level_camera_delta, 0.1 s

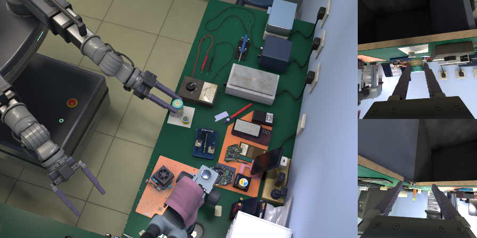R -221 1132 350, 58 57 -58, 70 0 71, 80. L 27 1102 664, 84 45 -32, 35 0 94, 34. Camera 1157, 3 87 48, 100 -3 0

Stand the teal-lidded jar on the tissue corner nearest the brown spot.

R500500500 L499519513504495510491
